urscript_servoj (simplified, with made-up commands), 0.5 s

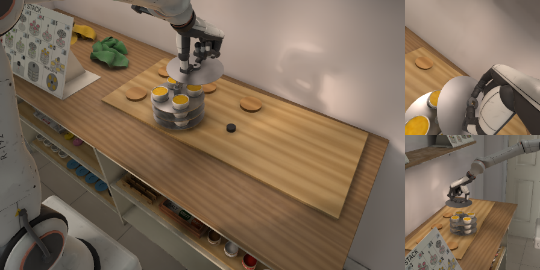R joints -8 11 103 -19 33 7, 690 95 1045, 2 0 -100, 100 0 2, 13, tips 24 41 155, 25 87 157, 9 64 89, -14 61 80, -31 59 72. Torso joints 505. Base. Camera 55 -348 1514, 60 39 -70, 55 -83 1
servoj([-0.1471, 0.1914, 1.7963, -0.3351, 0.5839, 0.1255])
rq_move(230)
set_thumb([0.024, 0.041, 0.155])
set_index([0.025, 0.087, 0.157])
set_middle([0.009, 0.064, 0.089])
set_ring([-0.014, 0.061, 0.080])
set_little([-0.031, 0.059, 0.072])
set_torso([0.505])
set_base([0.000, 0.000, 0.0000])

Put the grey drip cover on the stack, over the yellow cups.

servoj([-0.2503, 0.1357, 1.9312, -0.4689, 0.5345, 0.3591])
rq_move(255)
set_thumb([0.025, 0.058, 0.149])
set_index([0.028, 0.071, 0.149])
set_middle([0.009, 0.065, 0.089])
set_ring([-0.014, 0.061, 0.079])
set_little([-0.030, 0.059, 0.072])
set_base([0.000, 0.000, -0.0001])
